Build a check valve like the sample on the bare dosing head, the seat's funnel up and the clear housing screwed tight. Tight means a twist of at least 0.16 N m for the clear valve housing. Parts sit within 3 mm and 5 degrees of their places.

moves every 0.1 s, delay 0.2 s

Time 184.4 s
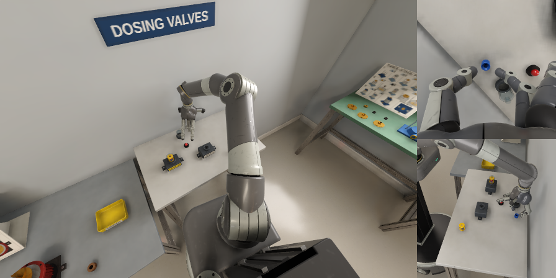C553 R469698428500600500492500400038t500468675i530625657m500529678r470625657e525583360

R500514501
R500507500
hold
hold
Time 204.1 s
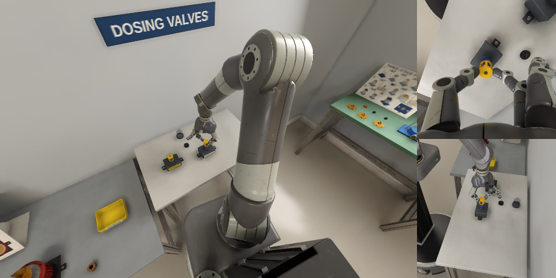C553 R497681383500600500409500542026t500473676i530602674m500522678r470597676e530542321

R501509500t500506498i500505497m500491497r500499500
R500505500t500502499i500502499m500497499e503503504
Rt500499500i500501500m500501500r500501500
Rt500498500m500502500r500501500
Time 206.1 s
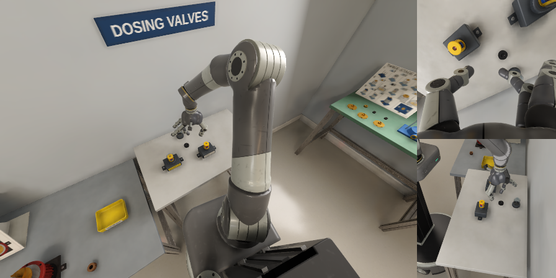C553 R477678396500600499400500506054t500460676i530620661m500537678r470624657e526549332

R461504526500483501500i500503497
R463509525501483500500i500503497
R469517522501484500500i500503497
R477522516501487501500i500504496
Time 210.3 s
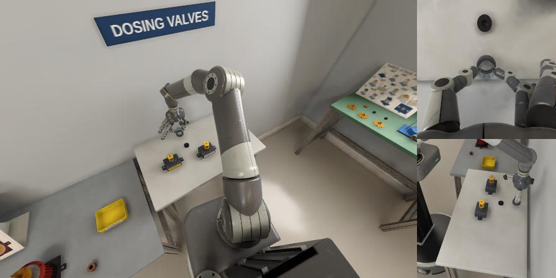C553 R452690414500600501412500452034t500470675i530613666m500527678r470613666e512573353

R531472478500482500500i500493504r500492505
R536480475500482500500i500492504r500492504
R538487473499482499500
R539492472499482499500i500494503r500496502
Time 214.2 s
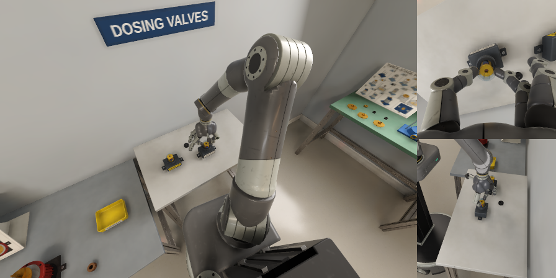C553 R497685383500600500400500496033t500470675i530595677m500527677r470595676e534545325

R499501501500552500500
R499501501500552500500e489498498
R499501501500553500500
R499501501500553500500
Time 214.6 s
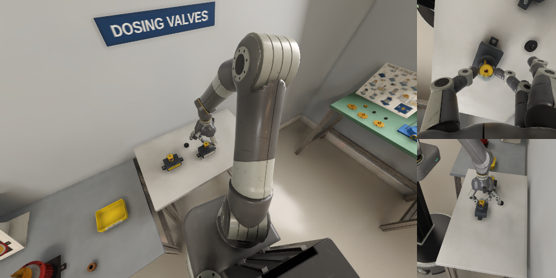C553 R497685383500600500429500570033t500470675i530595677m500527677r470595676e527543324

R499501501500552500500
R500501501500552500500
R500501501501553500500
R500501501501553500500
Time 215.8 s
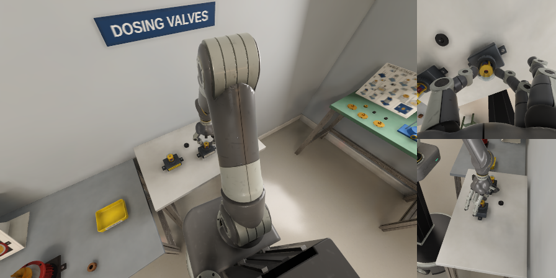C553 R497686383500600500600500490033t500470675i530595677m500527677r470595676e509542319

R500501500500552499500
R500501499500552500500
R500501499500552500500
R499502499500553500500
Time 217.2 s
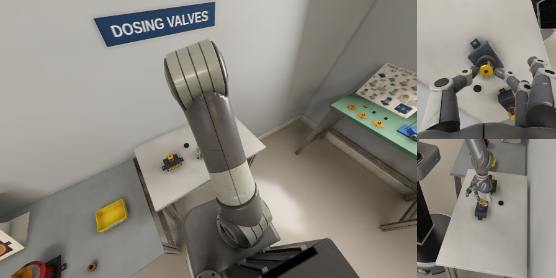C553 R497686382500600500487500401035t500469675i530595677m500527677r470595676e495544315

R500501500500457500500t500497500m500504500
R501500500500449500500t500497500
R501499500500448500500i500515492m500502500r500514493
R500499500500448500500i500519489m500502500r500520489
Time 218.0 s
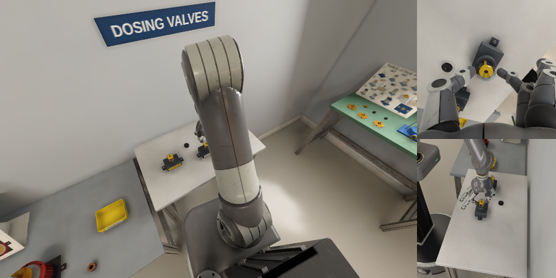C553 R497686383501600500586499449046t500464676i530612667m500534678r470613666e503543318

R500500500500448500500i500505496r500504497
R500499501500448500500r500502498
R500499501500449500500
R501500500500449500500
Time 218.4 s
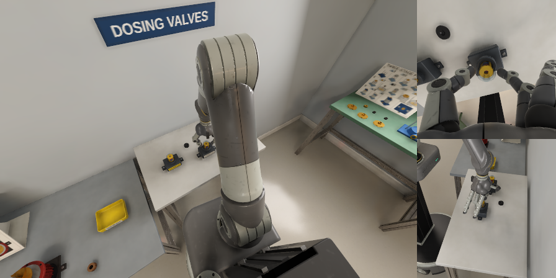C553 R497687383500600500596500527047t500463676i530622660m500534678r470624658e509542319

R500500500500449500500e517501505
R499500500500449500500
R500500500500449500500
R500500500499449500500
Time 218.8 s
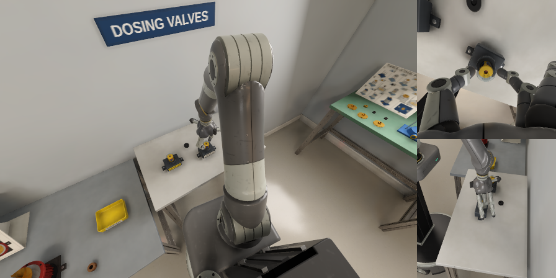C553 R497686383500600500548500588047t500463676i530624657m500534678r470624657e516542321

R500500500499449500500
R500500500500449500500
R500500499500449500500
R500500499500449500500
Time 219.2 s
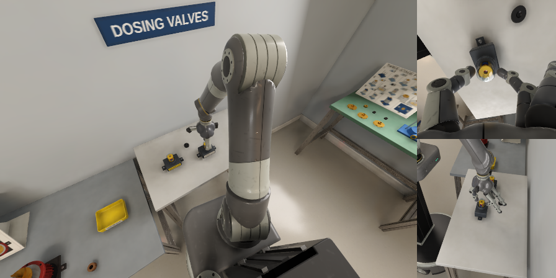C553 R497686383500600500470500595047t500463676i530625657m500534678r470624657e522543323

R500500500500449500500
R500500500500449500500
R500500500500449500500
R500500500500449500500
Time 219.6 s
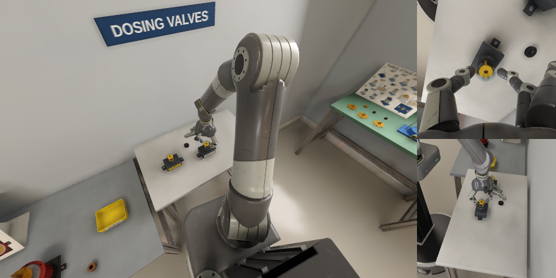C553 R497686383500600500410500544047t500463676i530625657m500534678r470624657e528543324

R500500500500449500500
R501501499500449500500e519506506
R501500500500449500500
R500500500500449500500
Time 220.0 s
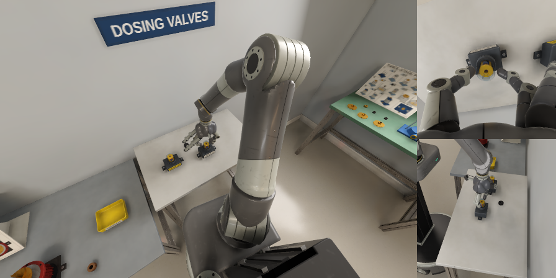C553 R497686383500600500406500466047t500463676i530625657m500534678r470624657e534545326

R500500500500449500500t500504500m500497500
R500500500500448500500m500496500
R500500500500452500500t500504500
R500500500500471500500t500504500m500496500
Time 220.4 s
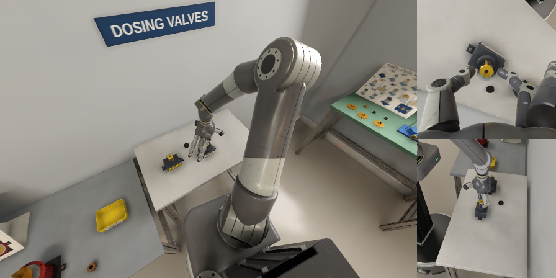C553 R497686382500600500459500409046t500464676i530625657m500534678r470624657e542548328

Rt500504500m500496500
Rt500504500
Rt500502500
Rt500506498i500496503m500490497r500497503
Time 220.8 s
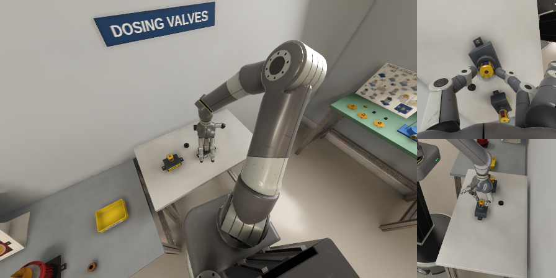C553 R497686382500600500505500400038t500468676i530625657m500529678r470624657e546550330

R500500500500505500500t500511496i500493506m500482494r500494505
R500500500500523500500t500513496i500493506m500480493r500492506
R500500500500542500500t500513496i500492506m500480494r500492506
R500500500500551500500i500492506r500492506
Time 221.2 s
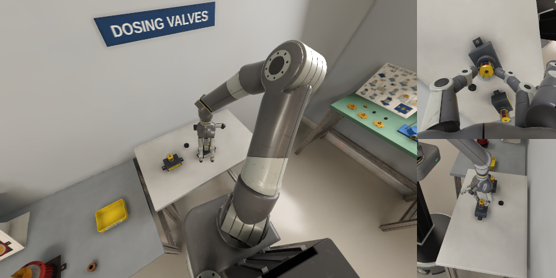C553 R497686382500600500501500400035t500470675i530621660m500528677r470622659e546549330

R500500500500552500500i500492506r500492505
R500500500500551500500i500492505r500492505
R500500500500551500500i500492505r500492505
R499500500500552500500i500493504r500493504
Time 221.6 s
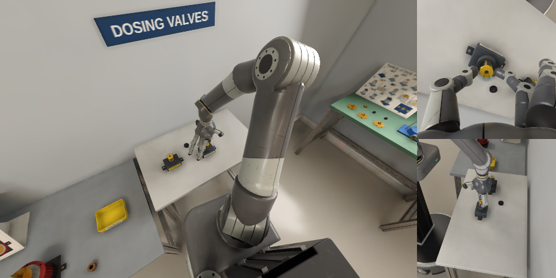C553 R497687383500600500435500424034t500470675i530612667m500527677r470612666e539547328

R499500500500552500500i500493504r500493504
R500500500500551500500i500494503r500493504
R500500500500551500500
R500500500500552500500i500496502r500495503e489499497
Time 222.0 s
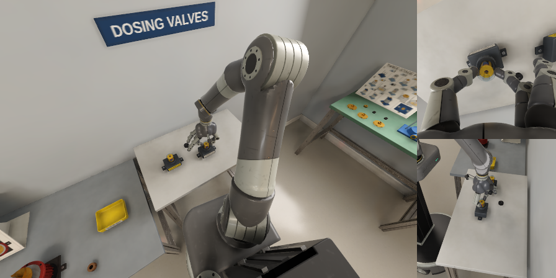C553 R497687383500600500400500495034t500470675i530603673m500527677r470603671e532544325

R500500500500551500500i500496502r500495503
R500500500500551500500
R499500500500551500500
R500500500500552500500
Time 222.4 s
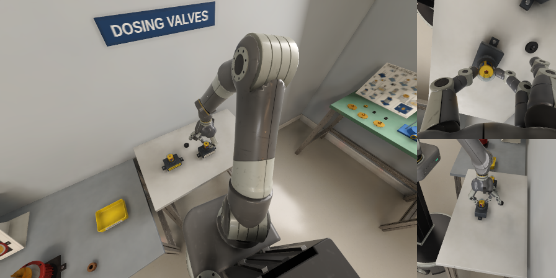C553 R497686383500600500427500568034t500470675i530598675m500527677r470597675e526543324

R500500500500552500500
R500500500500551500500
R500500500500551500500
R500500500500552500500
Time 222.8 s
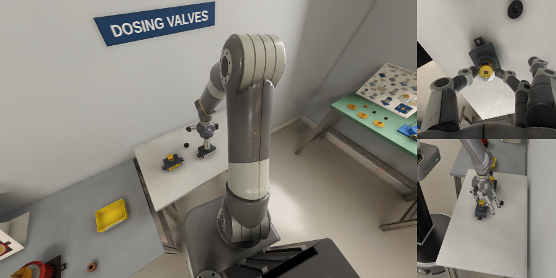C553 R497687383500600500499500600034t500470675i530596676m500527677r470594677e519542322

R500500500500551500500
R500500500500551500500
R500500500500552500500
R500500500500551500500
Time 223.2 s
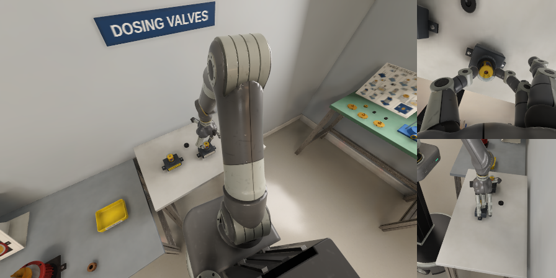C553 R497687383500600500571500570034t500470675i530596676m500527677r470594677e513542321

R500500500500551500500
R499500500500552500500
R499500500500552500500e488501497
R500500500500551500500
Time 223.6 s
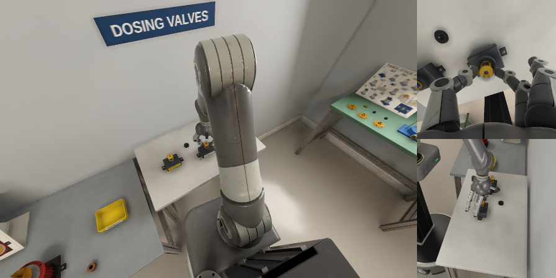C553 R497687383500600500600500497034t500470675i530596676m500527677r470594677e507543319

R500500500500551500500
R499500500500551500500
R500500500500551500500
R500500500500551500500
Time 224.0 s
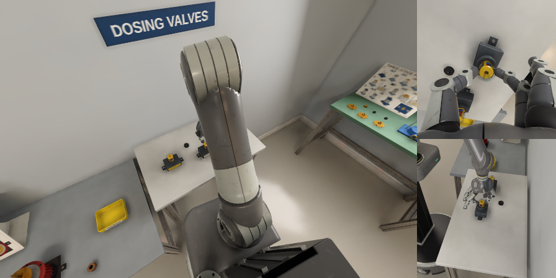C553 R497687383500600499567500426034t500470675i530596676m500527678r470594677e501544318

R499501500500548499500
R499500500500529499500
R500500500500509500500
hold
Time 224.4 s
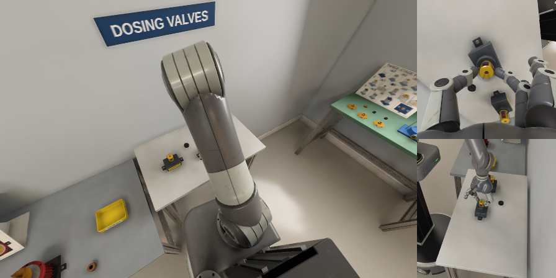C553 R497687383500600500495500400034t500470675i530596676m500527677r470594677e492546316

hold
Rt500509498i500499500m500485496
Rt500503499m500495499
Rt500499500i500501500m500501500e496501498
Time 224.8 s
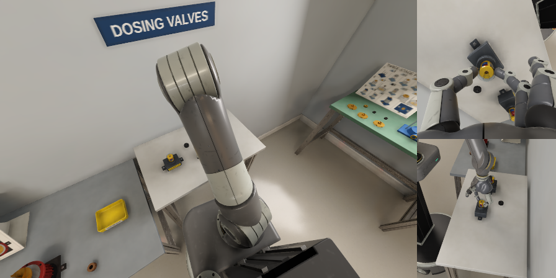C553 R497687383500600500487500401034t500470675i530596676m500527678r470594677e492546316

R500500500500496500500t500498500i500501500m500502500
R500500500500477500500t500497500m500503500
R500500500501457500500t500496500m500504500
R501500500501450500500
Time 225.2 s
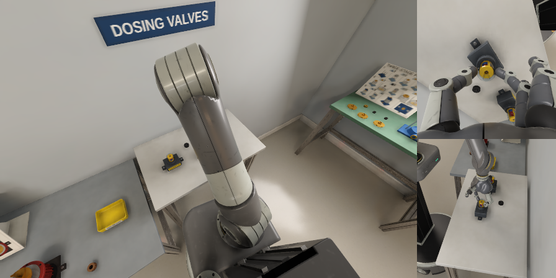C553 R497687383500600499495499400038t500468675i530596676m500529678r470594677e491546315

R500500500500449500500i500512493m500503500r500513493
R500500500500448500500t500498500i500520488r500517491
R501500500500448500500i500520487r500517490
R501499500500449500500i500515489m500501500r500516489
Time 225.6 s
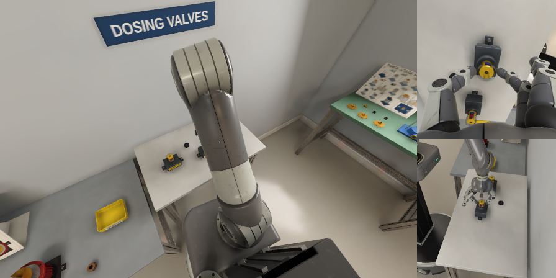C553 R497687383500600500566500425045t500465675i530602673m500533678r470600674e498544317

R500499500500449500500i500510492r500514489
R499500500500449500500i500507494
R500500500500449500500i500505496r500506495
R500500500499449500500
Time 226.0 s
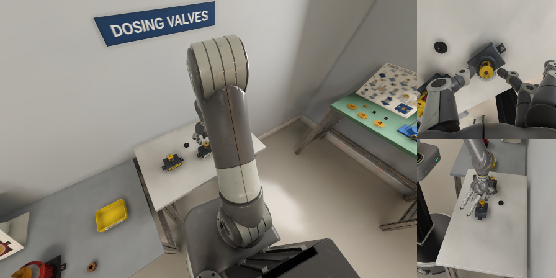C553 R497687383501600500600499496047t500464675i530621660m500534678r470620661e504543318

R500500500499449500500
R500500501500449501500
R500500501500449501500
R501500500500448500500
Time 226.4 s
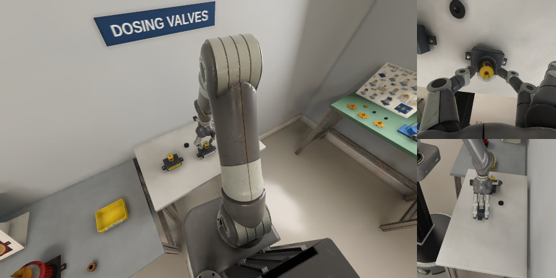C553 R497687383501600500572500569047t500464675i530625657m500534678r470624657e510543320

R500500500500448500500e517500505
R500499500500449500500
R500500500500449500500
R500500500500449500500
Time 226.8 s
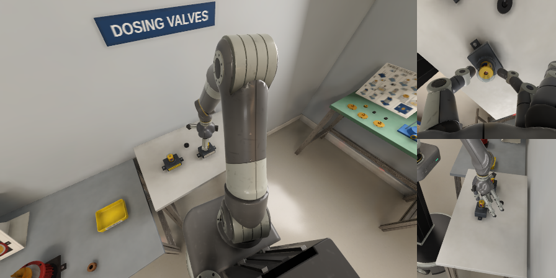C553 R497687383500600500499500600047t500464675i530625657m500534678r470624657e517543322

R500500500500449500500
R500500499500449500500
R500500499500449500500
R500500500499449500500
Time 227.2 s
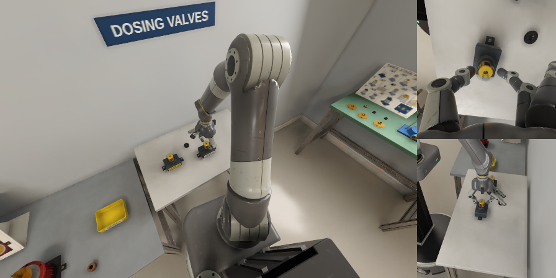C553 R497687383500600501428500569047t500464675i530625657m500534678r470624657e523543324

R500500500499449500500
R500500500500449500500
R501500500500449500500
R500500500500449500500
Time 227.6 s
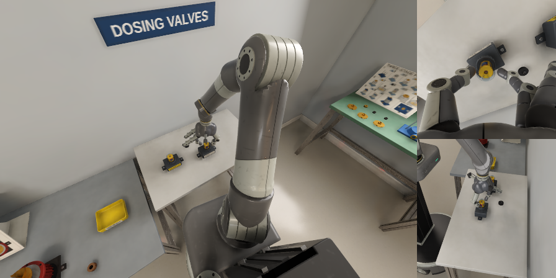C553 R497687383500600500400500496047t500464675i530625657m500534678r470624657e530544325

R500500500500449500500
R501500500500449500500
R501501500500449500500t500503500m500496500e519507505
R500500500500449500500t500504500m500495500
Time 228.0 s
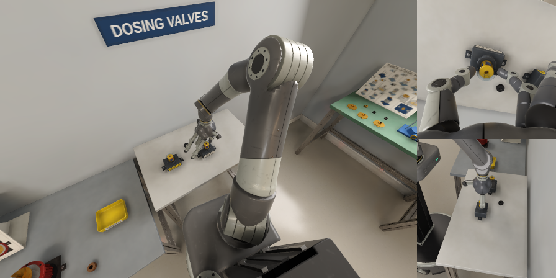C553 R497687383500600500434500425047t500464675i530625657m500534678r470624657e536546327

R500500500500453500500
R500500500500471500500t500504500m500495500
Rt500504500m500495500
R500500500t500504500m500495500
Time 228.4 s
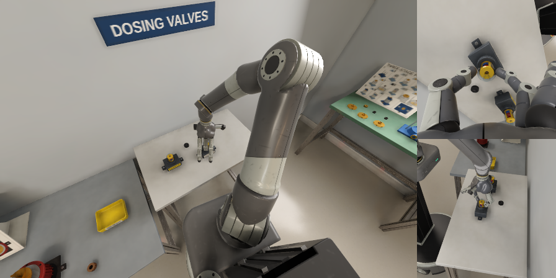C553 R497687383500600500501500400040t500467675i530625657m500530678r470624657e544549329

Rt500501500m500497499
Rt500506499i500496503m500489497r500496504
R500500500500505500500t500511497i500493506m500482494r500493506
R500500500500524500500t500513496i500493506m500479493r500493506
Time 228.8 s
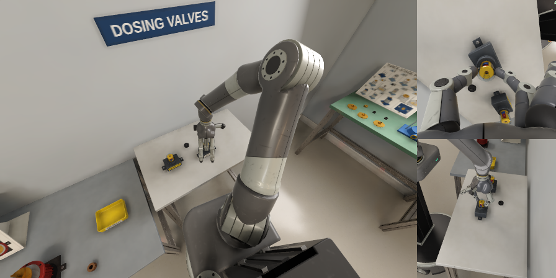C553 R497687383500600500503500400036t500469676i530625657m500528678r470624657e544549330

R500500500500543500500t500514496i500492506m500478493r500492506
R499500500500551500500i500492506r500492506
R500500500500553500500i500492506r500492506
R500500501500553500500i500492505m500479493r500492505
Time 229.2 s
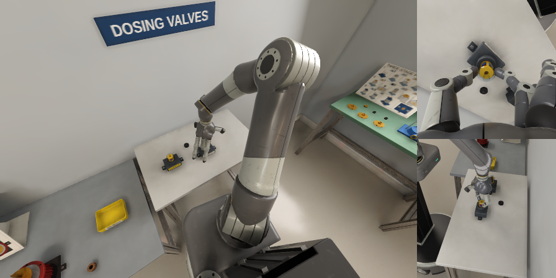C553 R497687382500600500459500409033t500470675i530615664m500527678r470616665e541548329

R499500501501552500500i500492505r500492505
R500500500501552500500i500492505r500494504
R500500500500553500500i500492504r500493504
R500500501499553500500
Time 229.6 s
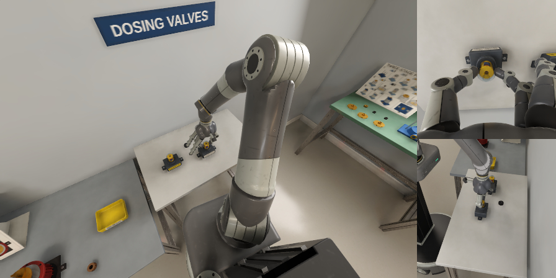C553 R497687383500600500405500468033t500470675i530606671m500527678r470606671e534545327

R500500501500552500500i500496502r500498501
R500500500500553500500i500495502r500498501
R500500500500553500500
R500500501500553500500
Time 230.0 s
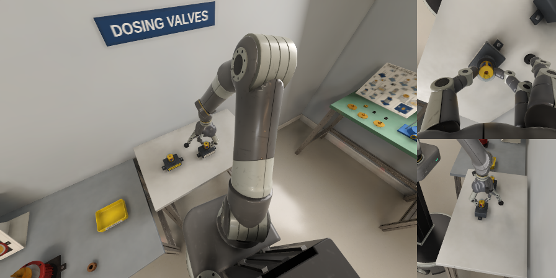C553 R497687383500600500412500548033t500470676i530599675m500527678r470601674e527544325

R500500500500552500500
R500500500500552500500e489499498
R500500500500553500500
R500500500500553500500
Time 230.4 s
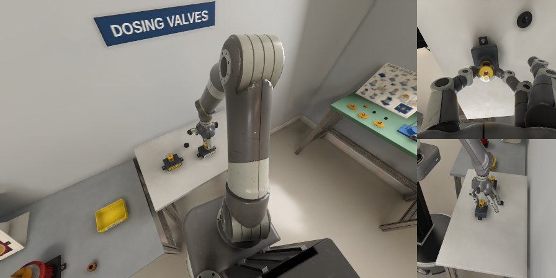C553 R497687383500600500476500597033t500470676i530595676m500527678r470599675e520543323

R500500500500552500500
R500500500500552500500
R500500500500553500500
R500500500500553500500
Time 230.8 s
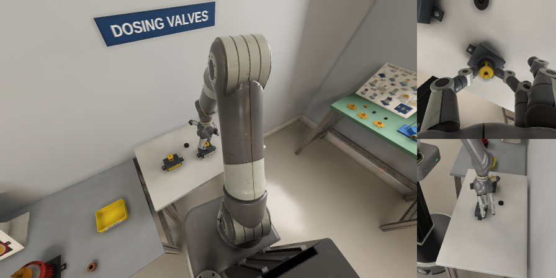C553 R497688383500600500555500584033t500470676i530595676m500527678r470599675e514543322

R500500500500552500500
R500500500500552500500
R500500500500553500500
R499500500500553500500
